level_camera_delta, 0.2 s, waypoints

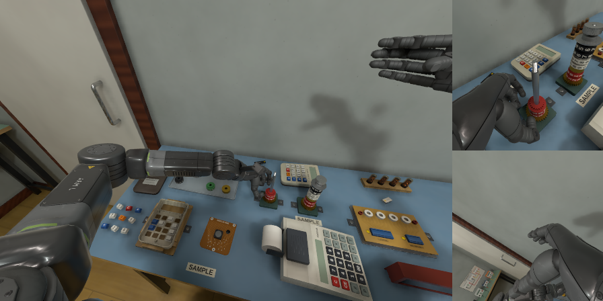R 263 63 283, -99 3 17, 17 1 99, 96, tips 15 -12 123, 21 106 124, 4 106 125, -13 107 122, -28 104 102. L 133 521 373, 41 87 -29, -57 0 -82, 26, tips 16 -19 107, 17 -75 108, 6 -44 74, -10 -40 66, -22 -39 60. Camera 568, -1 65 76, 100 2 0

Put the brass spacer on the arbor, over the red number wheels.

R499500500500500500500 L466496517502491504501t500500500i500500500m500500500r500500500l500500500
